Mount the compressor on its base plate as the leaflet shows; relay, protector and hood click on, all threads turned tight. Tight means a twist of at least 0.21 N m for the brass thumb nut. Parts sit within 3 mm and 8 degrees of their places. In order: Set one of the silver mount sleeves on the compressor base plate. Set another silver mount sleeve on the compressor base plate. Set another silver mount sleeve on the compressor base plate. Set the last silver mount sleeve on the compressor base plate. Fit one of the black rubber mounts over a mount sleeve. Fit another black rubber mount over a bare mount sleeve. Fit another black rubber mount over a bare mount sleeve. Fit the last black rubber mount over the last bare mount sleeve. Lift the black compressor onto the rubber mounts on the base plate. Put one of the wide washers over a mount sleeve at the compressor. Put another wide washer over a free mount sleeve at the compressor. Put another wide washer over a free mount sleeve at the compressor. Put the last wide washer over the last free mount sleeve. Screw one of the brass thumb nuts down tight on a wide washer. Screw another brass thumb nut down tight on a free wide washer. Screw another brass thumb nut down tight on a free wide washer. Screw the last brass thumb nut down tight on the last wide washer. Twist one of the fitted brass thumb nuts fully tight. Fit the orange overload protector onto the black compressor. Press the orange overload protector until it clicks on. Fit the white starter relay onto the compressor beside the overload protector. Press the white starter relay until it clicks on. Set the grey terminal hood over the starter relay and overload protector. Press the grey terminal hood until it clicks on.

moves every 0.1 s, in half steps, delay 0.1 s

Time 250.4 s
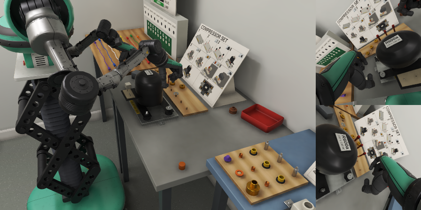C532 R513630490517598488556500583019t517523607i517571608m506544574r490540566l478539559e446589405 L469630533500600500414500449019t517477607i517429608m507456574r490459566l479461560e383622559

L504500500502506499500
L514502502501514497500e514498529
L528506507503524496500e525492557
L538508515505532496500e536484580
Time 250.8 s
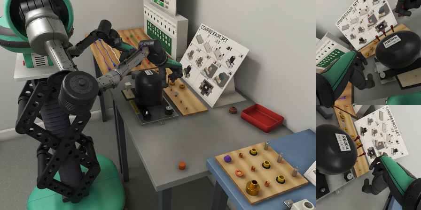C532 R513630490517598488556500583019t517523607i517571608m506544574r490540566l478539559e446589405 L470630533501600501412501453019t517477607i517429608m507456574r490459566l479461560e384622562

L544506523505538497500e542474597
L546506536504540500500e544462610
L543500548503538501500e542448615
L540494561500534504500e536436616
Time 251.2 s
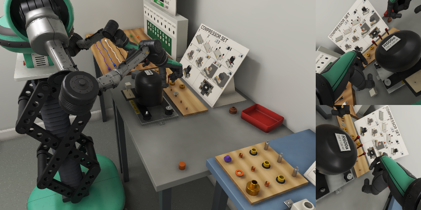C532 R513630490517598488556500583019t517523607i517571608m506544574r490540566l478539559e446589405 L480632538503600505402504480019t517477607i517429608m507456574r490459566l479461560e394614586

L535484569498528505500e528428609
L530474572495522504500e517426596
L525472566495514503500e509432580
L517472554495508503500e503444558
